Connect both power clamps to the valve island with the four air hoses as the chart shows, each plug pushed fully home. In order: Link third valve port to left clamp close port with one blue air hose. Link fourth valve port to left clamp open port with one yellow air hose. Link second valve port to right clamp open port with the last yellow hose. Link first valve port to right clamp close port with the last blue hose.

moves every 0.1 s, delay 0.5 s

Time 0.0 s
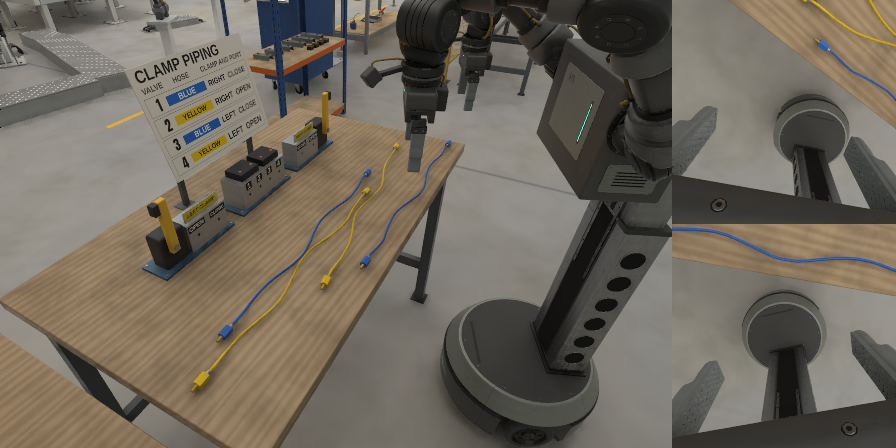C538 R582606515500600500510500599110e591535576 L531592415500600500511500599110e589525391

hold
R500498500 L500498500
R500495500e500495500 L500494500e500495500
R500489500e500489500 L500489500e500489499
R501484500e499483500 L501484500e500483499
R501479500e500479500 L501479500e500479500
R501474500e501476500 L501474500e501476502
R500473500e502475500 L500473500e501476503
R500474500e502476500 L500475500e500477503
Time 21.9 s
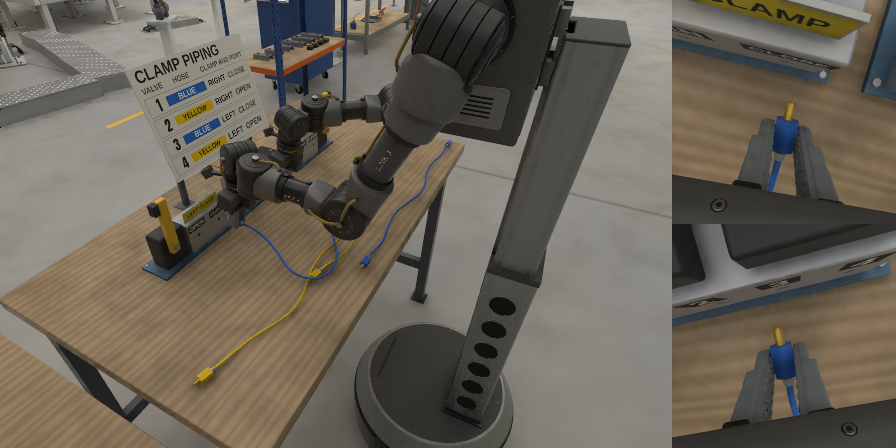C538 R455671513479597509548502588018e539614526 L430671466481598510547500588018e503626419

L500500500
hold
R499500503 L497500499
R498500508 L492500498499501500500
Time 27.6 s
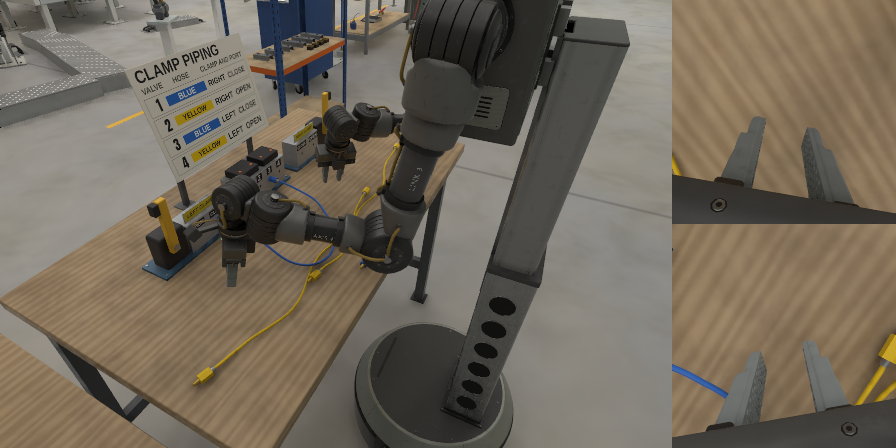C538 R495669518490596527598504520033e572630531 L436669407481598494472500596033e521632400

R527504503498519502500 L495502449499485500500
R527504503498518502500 L495502450499486500500
R525503503498516501500 L495502455500487500500
R520502502498513501500 L496501465500489500500
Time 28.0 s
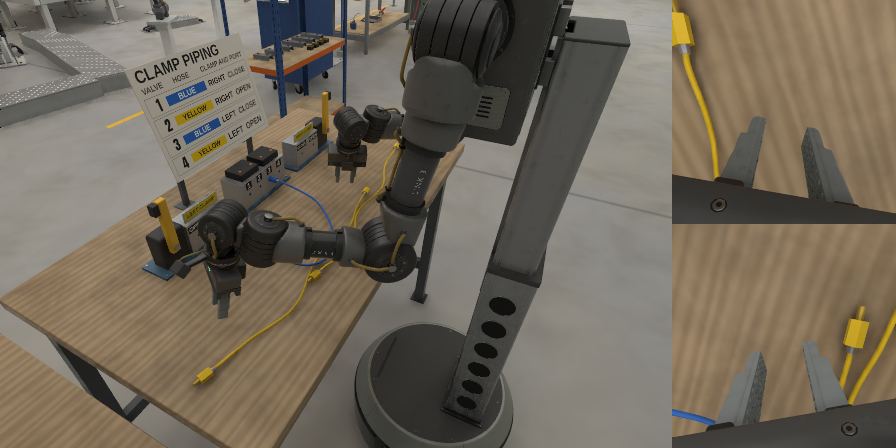C538 R505671519496596526600506493033e580631532 L434671386482598490449500586033e519632394

R513502501499509501500 L497501478499493500500
R506501501 L499500490
hold
hold
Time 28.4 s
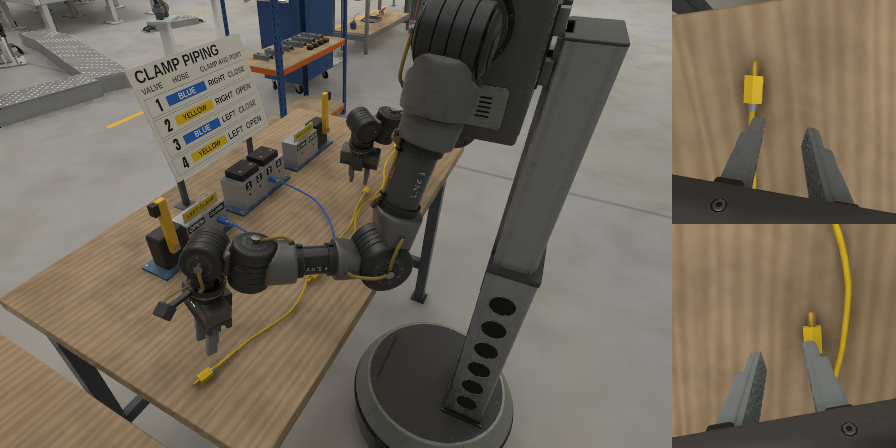C538 R516672521500597524594508467033e590632534 L432672365485598486432500573033e515630387

L500500500
hold
hold
R500499500 L501499499
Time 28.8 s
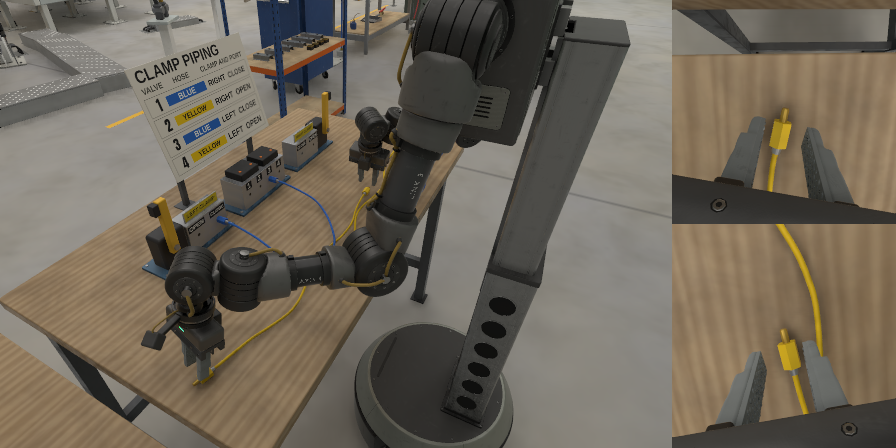C538 R521673521501597522590509457033e593632534 L431673357486598484426500567033e513629384

hold
hold
L500500500
hold
R500501499500500500496 L500501500
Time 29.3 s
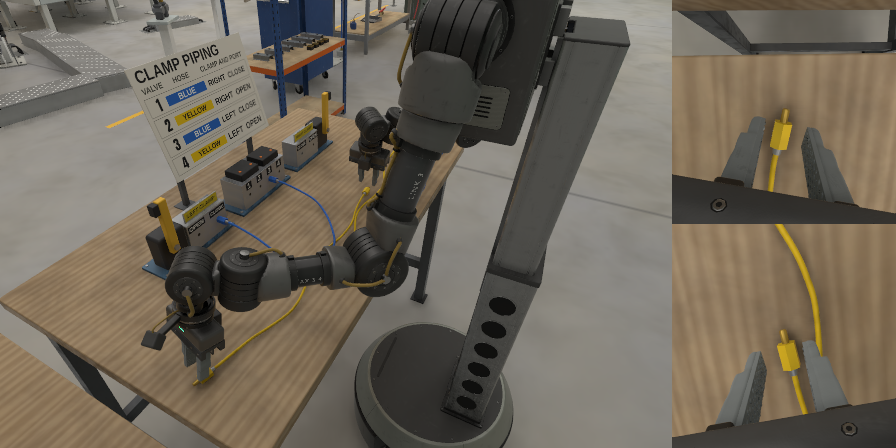C538 R521673521501597522590509458033e593632534 L431673356486598484426500567033e514629384

R498506498499499498500 L502506503
R496512496498498496500 L504512506500499500500
R496516496498498496500 L504516506
R497516497498499496500 L503517505
R498514498499499497500 L502515503
R500511499499500498500 L501511501
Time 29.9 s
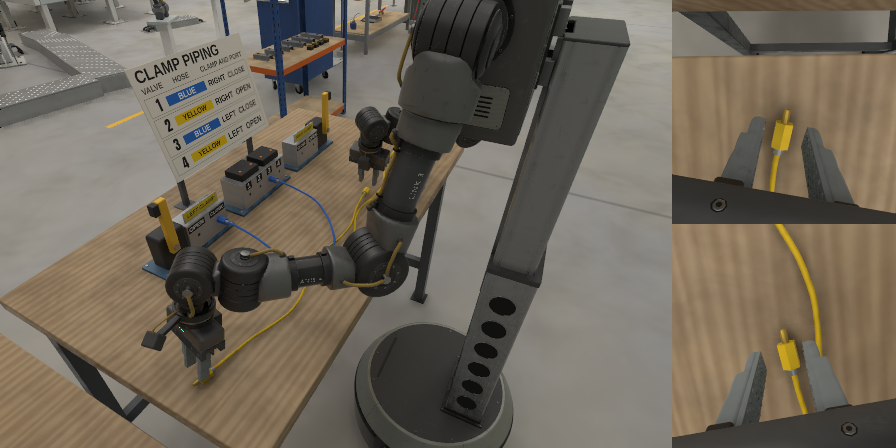C538 R521674521502598522590507458029e592632534 L432673357486598484426500567033e514629384

R501506500 L501506500
R501502500
hold
hold
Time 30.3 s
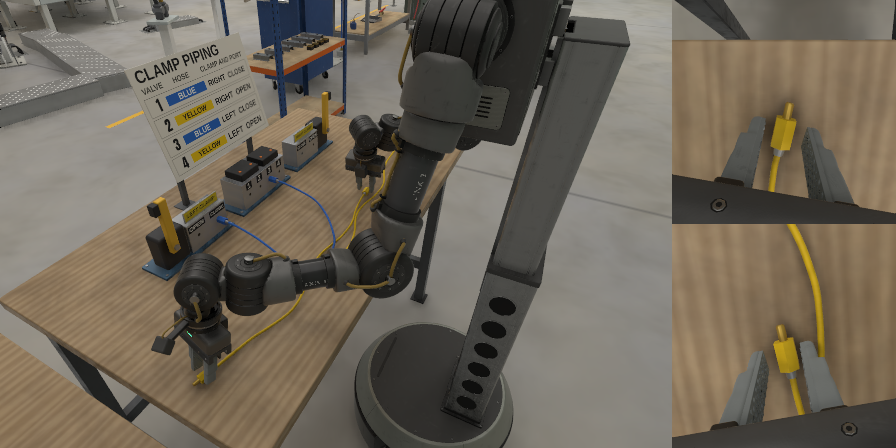C538 R519680519507598520592501460029e590633530 L433680359487598484425501567033e516630384

hold
hold
R500500500500500500471 L500500500500500500467
hold
hold
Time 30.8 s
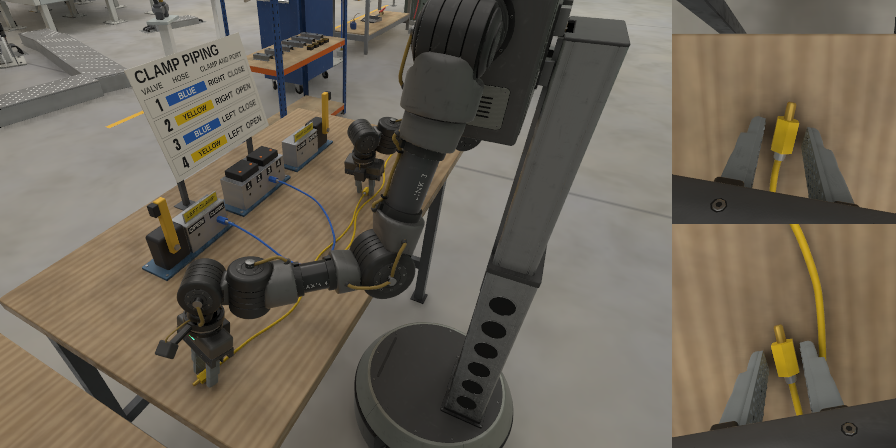C538 R519682519508598519591500459029e590633530 L433682359486598484425501567033e517630383

hold
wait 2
R499495500500500501500 L500495500
R498486501501500503500 L499486501
R495480501502500504500 L498480504
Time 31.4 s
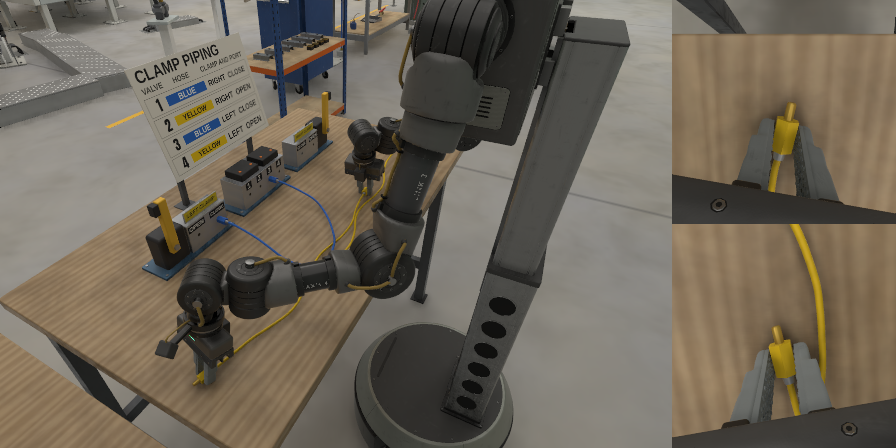C538 R520682519508598519591500459018e590633530 L433682359486598484425501567018e517630383

R490480500503500505500 L497479509
R489485499502500505500 L496485509
R493493500 L497493505
hold
hold
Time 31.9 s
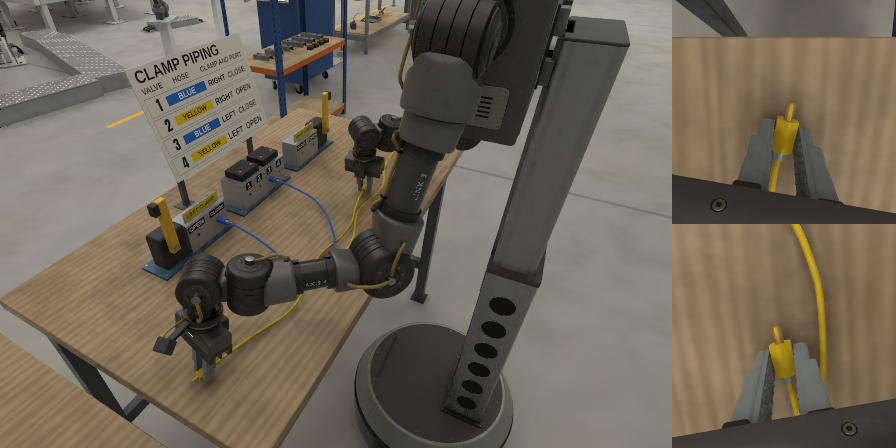C538 R519678519506598520591503460018e590633530 L433678359486598484425500567018e516630384

hold
hold
hold
L500500501
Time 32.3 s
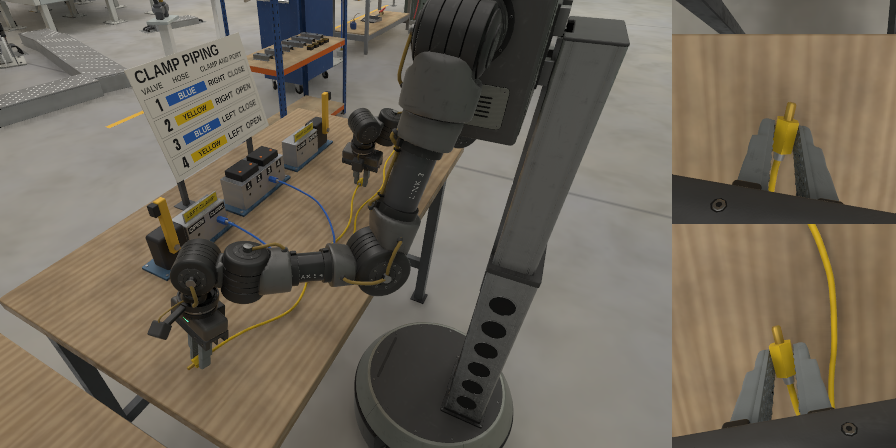C538 R515673519501598522591509460018e588632533 L432673362487598484425501567018e515629385

hold
hold
hold
R494499502500496500500 L497498506500503500500
R488498504500491499500 L493498513500507500500
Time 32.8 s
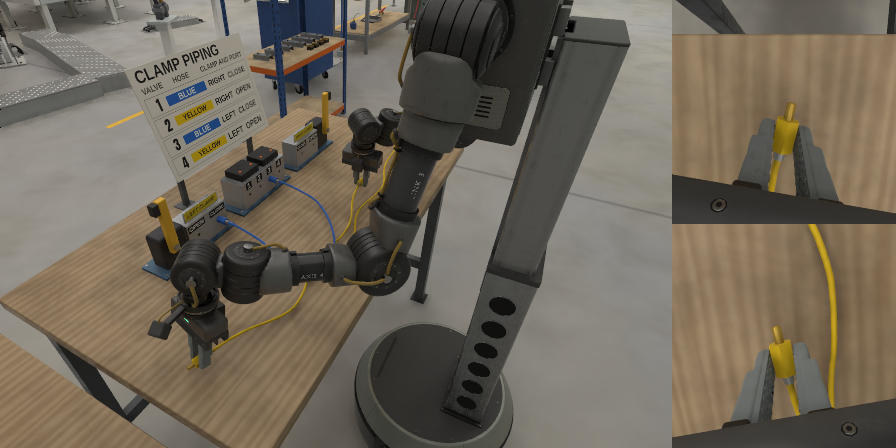C538 R515673519501598522591509460018e588632533 L432673362486598484425501567018e515629385

R480496506500486499500 L488497521500512500500
R476496508500483499500 L486497526500515501500
R474496508500481499500 L486496531500517501500
R474496507500481499500 L487496533501517500500
R475496506500481499500 L489495534501518500500
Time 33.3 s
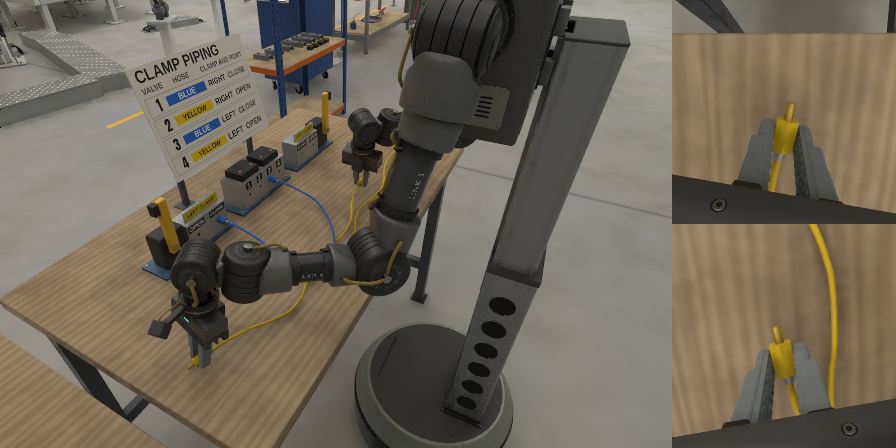C538 R514673520500597522593509463018e586632532 L431673363486598484427500569018e514629386

R476496504500481499500 L492496536500518500500
R477496503500481499500 L495496537500518500500
R478496501500480499500 L497497539500518500500
R479496500501480499500 L500496541500518501500
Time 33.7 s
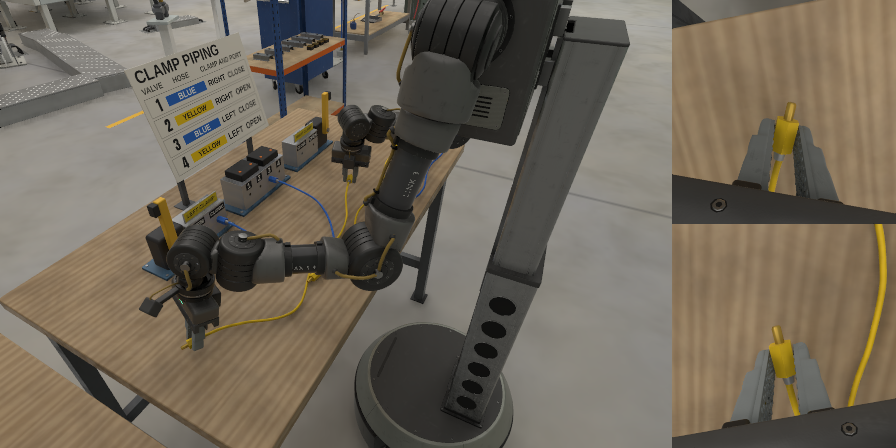C538 R504672522496598522599506487018e579631531 L425671374482598488444500583018e511629390

R481497498501481499500 L504497542500518501500
R482497496500481499500 L508497544501518500500
R483497495500480499500 L511497546501518500500e504501522
R484497493501480499500 L513497548500518500500e506501522
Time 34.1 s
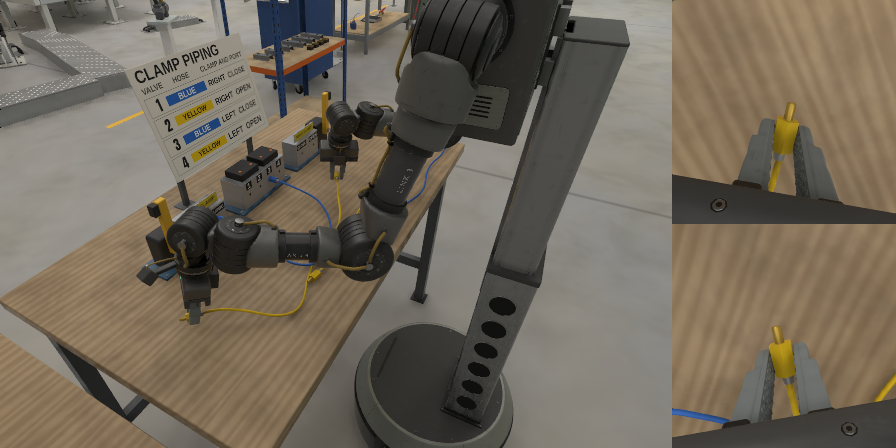C538 R495670524493598520599505511018e574630529 L422670387480598492464500593018e509629394

R485497492501481499500 L515498547500517500500
R485498491500481499500 L515499548501517500500
R484499493500481500500 L513499547501517500500
R482499496501482500500 L508500545500517500500
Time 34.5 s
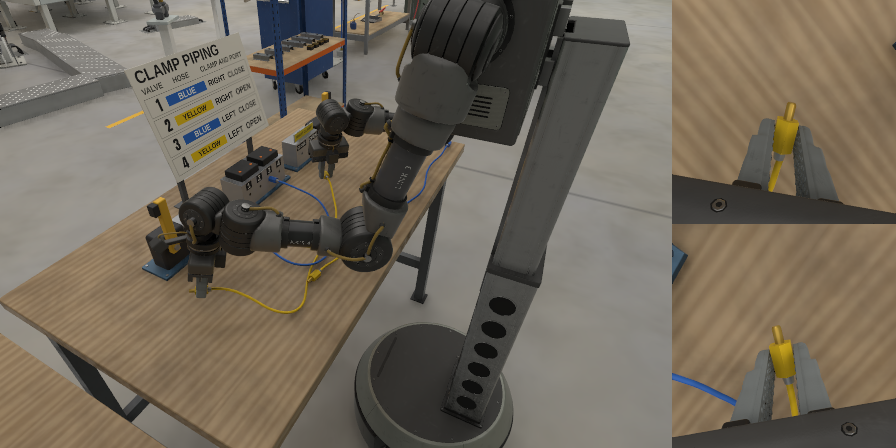C538 R486669523489598518591503542018e566628526 L424669407478598499493500600018e511630404

R479500498501482500500 L502501543500517500500
R473503504500483499500 L490503538500515500500
R469505510500485500500 L481506531501513500500
R470506513500488500500 L476506521501510500500
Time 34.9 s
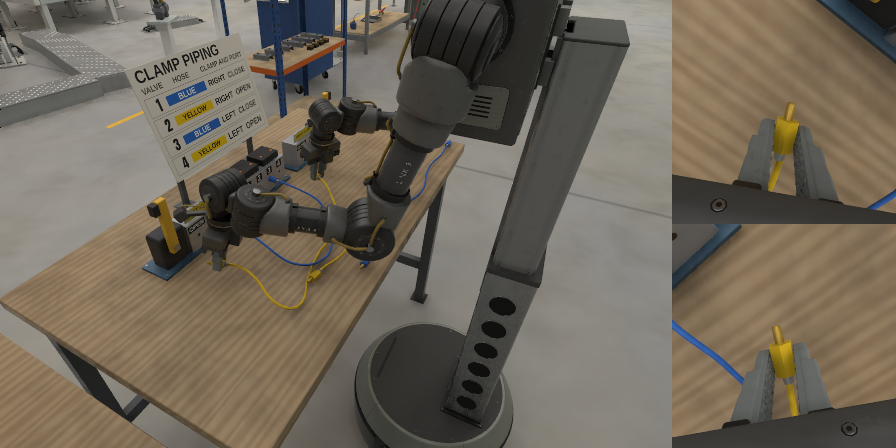C538 R480668519485598515575501566018e561627524 L429668427478597504518500598018e514630411

R475505512500491500500 L479505515501507500500
R486502508 L488502507500503500500
L496500502
R501499500
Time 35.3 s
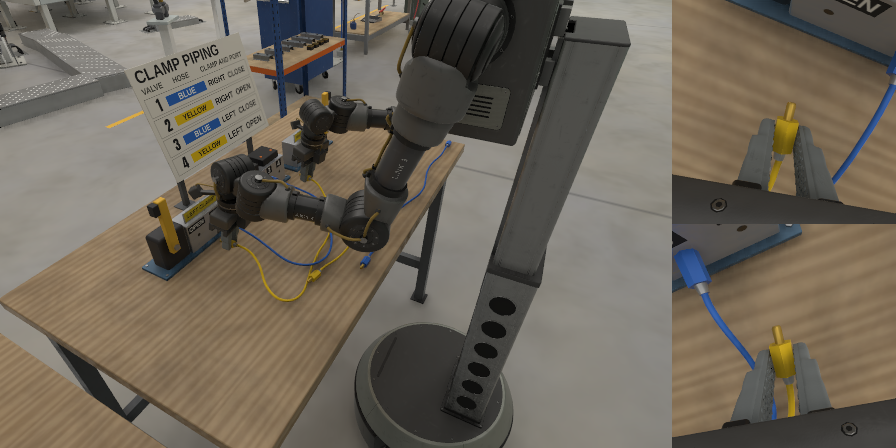C538 R472669519483598513559500581018e555624525 L429668443479597508538500593018e510629414

hold
hold
hold
R498501506e496497505 L494501498
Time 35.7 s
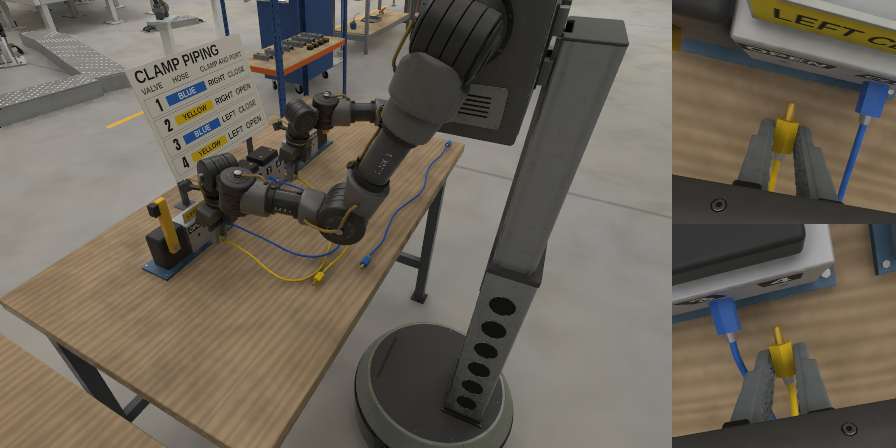C538 R461671524482598510548500588018e546619528 L420671449480597511548500588018e501625415

R496501511 L490501497
R494501512 L487501498499500499500
R494501509 L488500501
R493500507 L490500502
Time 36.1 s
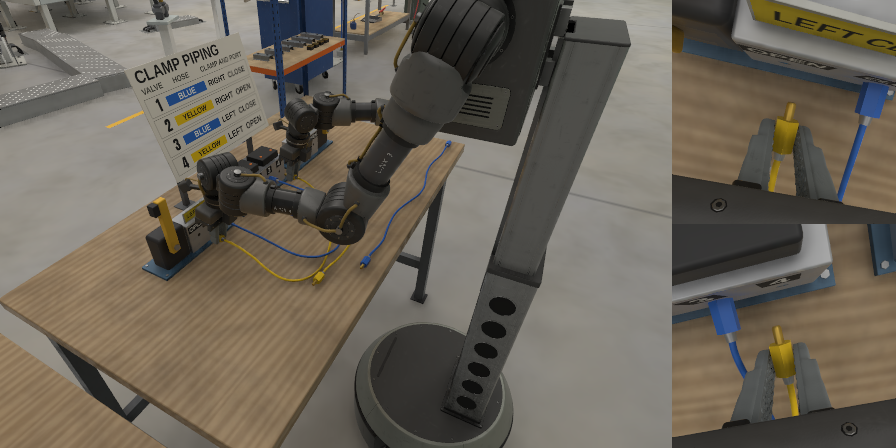C538 R461671524481598510548500588018e547619528 L421671449480597511547500588018e501625415

R494499505 L493500503
R495499503 L495499503
R495499503 L495499503
R494500503 L494499503
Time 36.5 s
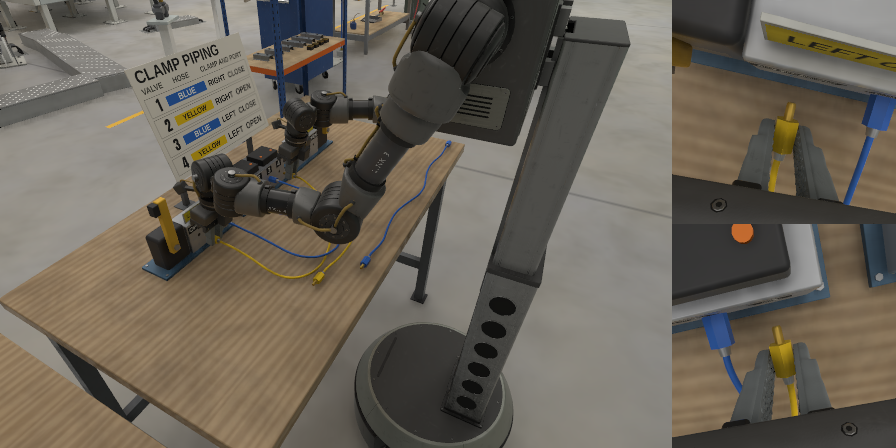C538 R459671527481598510548500588018e544617531 L417671449481598510547500588018e496623414

R495500503 L495500503
R496500502 L497499502
R498499501 L498499501
hold
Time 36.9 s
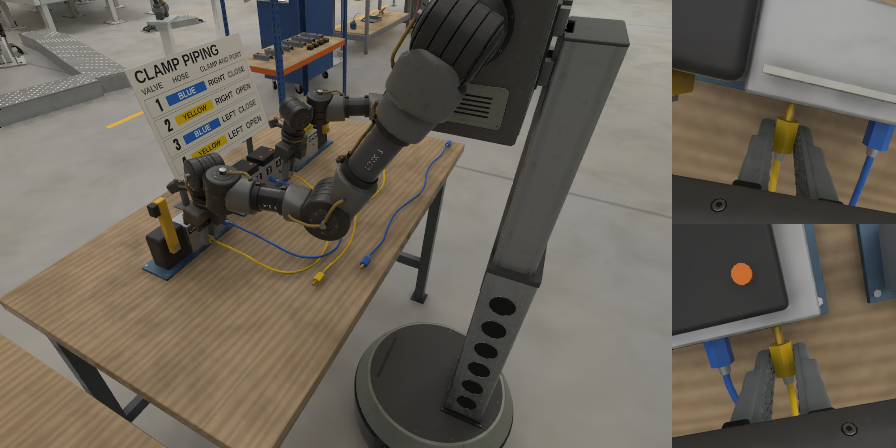C538 R457671529481598510548500588018e542615532 L414671450481598510547500588018e493621415

hold
R495499503 L495499503
R491499505 L491499505
R488499506 L488499506
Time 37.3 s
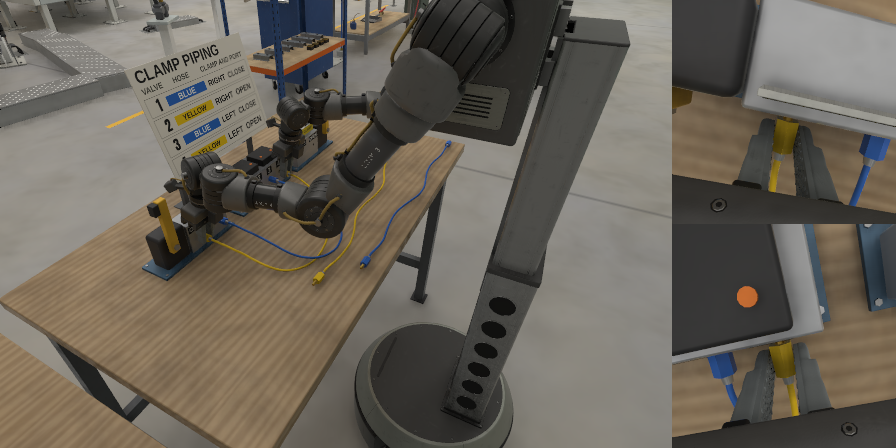C538 R455671530482598510548500588018e540614533 L412671450482598510547500588018e491620415

R488499507 L488499506
L489499506
hold
R496500502 L496499502
R499500500 L500499500
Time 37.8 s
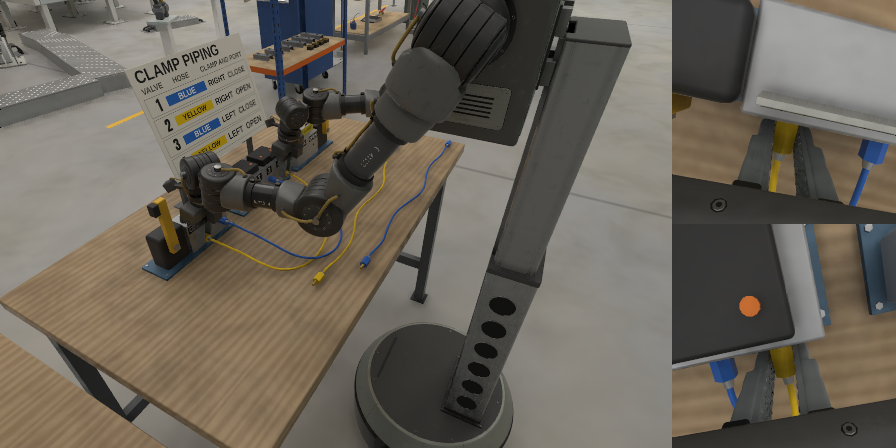C538 R454671531482598510548499588018e538612533 L411671451482598509548500588018e489619415

R502499499 L502499499
R504499498 L504499498
hold
hold
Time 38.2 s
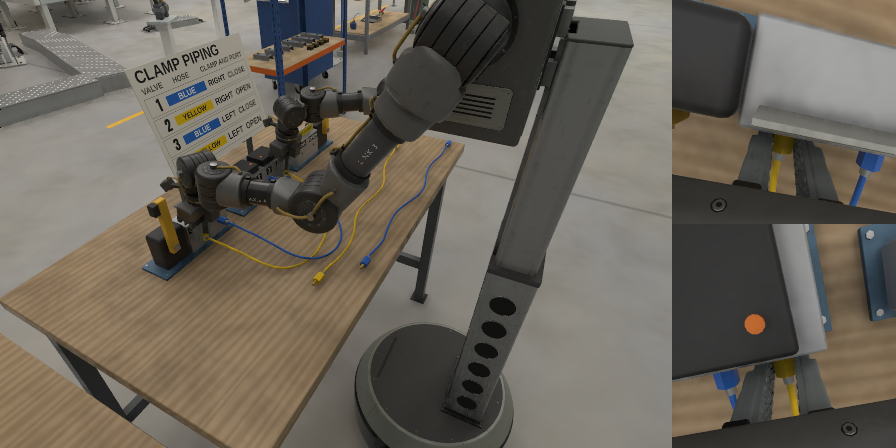C538 R453671531483598510548500588018e537611533 L410671452482598509547500588018e488618415

R504499498500500500515 L504499498500500500515
hold
hold
R502499499
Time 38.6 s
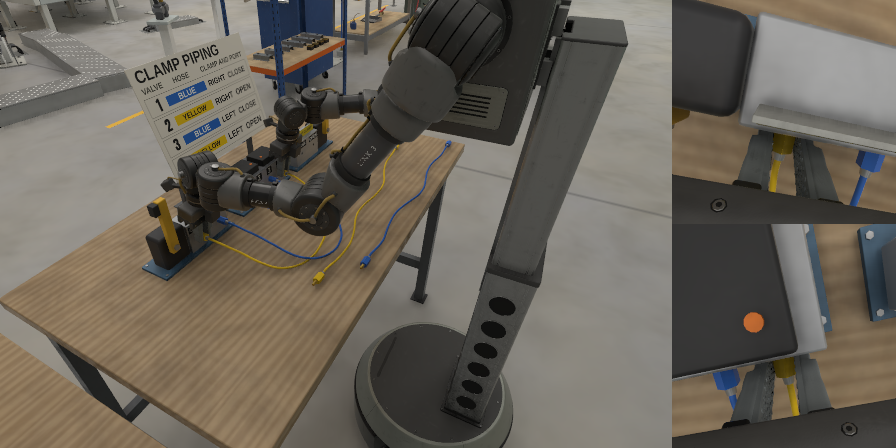C538 R453671531481598510548500588018e539613533 L410671452481598510547500588018e490620415

R501499499 L501499500
R504493498 L504493498
R511486494500501500500 L511485494500499500500
R524484489500504500500 L525483486500495500500
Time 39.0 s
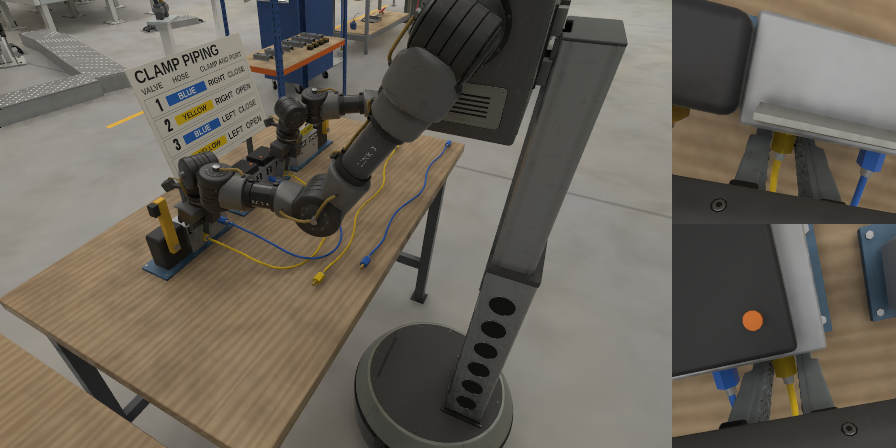C538 R454671531481598510548500588033e540613533 L411671451481598510547500588033e491620415

R537487485500508500500 L537487480500491500500
R546493489500512500500 L543494477500486500500
R550499498500515499500 L542500478500483500500
R549504511500517499500 L537503482499481499500
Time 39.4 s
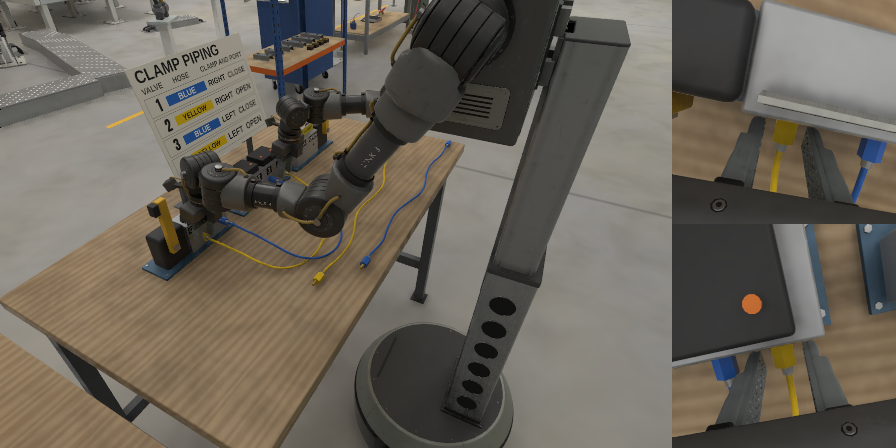C538 R455669530481598510548500588033e542615531 L412669450481598510547500588033e493621416

R545505522500518499500 L532504486499481499500e529509487
R543505529500519499500 L529505488500481500500
R542505532500519499500 L527505489500480500500
R540504534501519500500e531508504 L526504490500480499500
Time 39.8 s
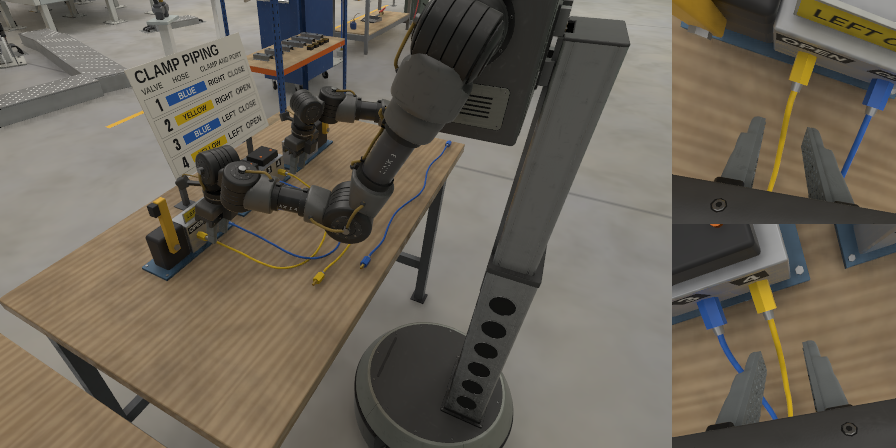C538 R471665526482598512559501581033e557625524 L427665442479597508533500594033e511629416

R538504535501519500500 L524504491500481499500
R538505537500519500500 L524505492500481500500
R538505537500519499500 L523504492500481500500
R539504538500518499500 L524504491500481500500
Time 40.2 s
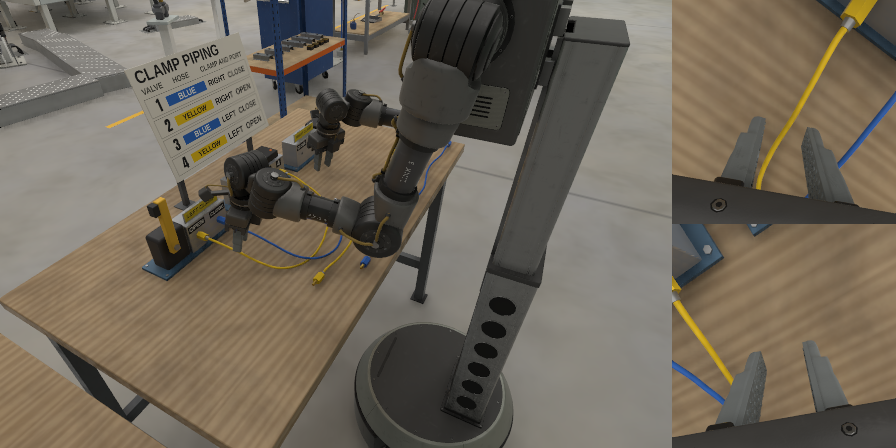C538 R489666535487598516578500563033e572630525 L440666437478598502507500600033e522632409

R538504537500518500500 L524504492500481499500
R539504538501518500500 L525504491500481499500
R539504538501518500500 L525504492500481500500
R538503538500517500500 L526504491500481500500
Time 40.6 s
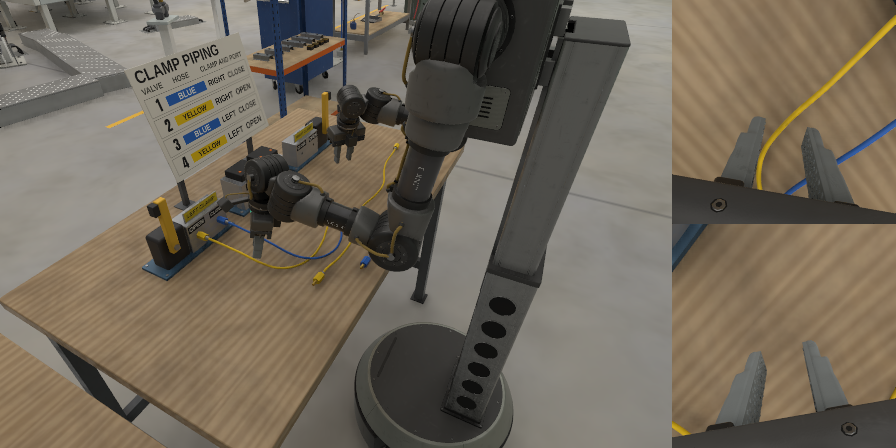C538 R505668550491598519592501539033e584633527 L451668433479598495478500598033e529633401

R538503537500516500500 L527504491500481500500e516499487
R538503537501516499500 L528504491500481499500e517499488
R539503537501516499500 L529504491500481499500e517498486
R538503537500515500500 L529504490500481500500e517497485
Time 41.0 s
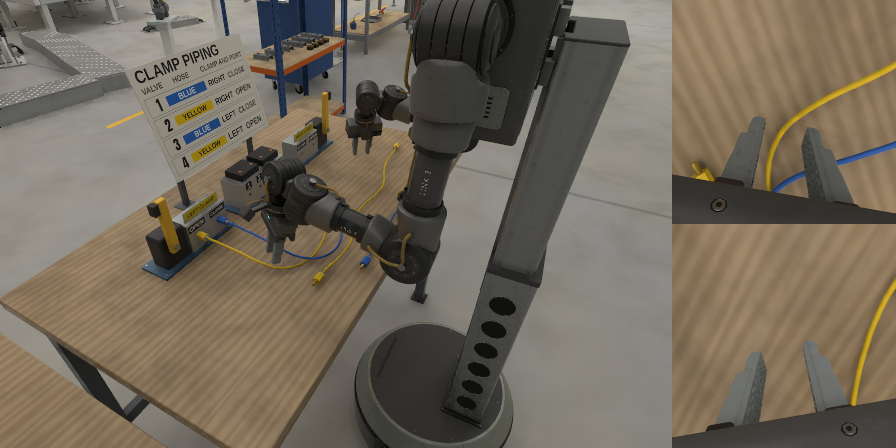C538 R521670566497598521599500514033e594633528 L461669430481598490452500588033e534633393

R536503535500514500500 L528503491500482500500e517497486
R531502530500512500500 L524503492500485500500
R523501523501509500500 L519502494500488500500
R512501513 L510501497500493500500
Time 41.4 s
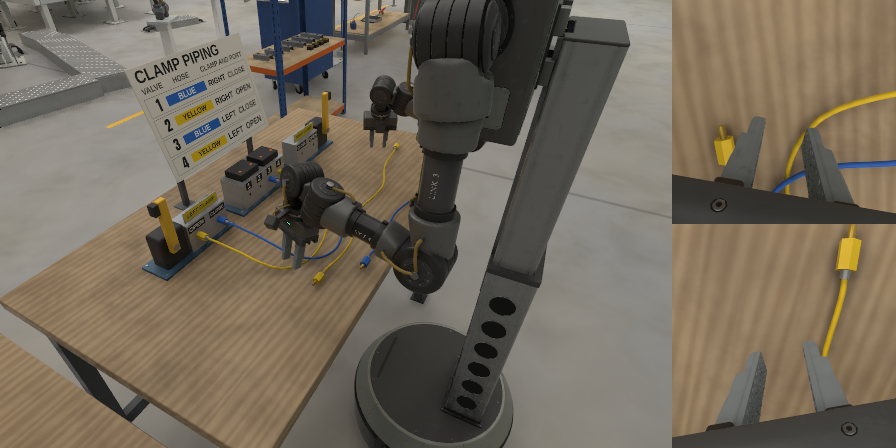C538 R537671582502598521600500490033e600633529 L472671426485598485430500571033e541633387

hold
R501500500500500499500 L500501500
hold
L500500500
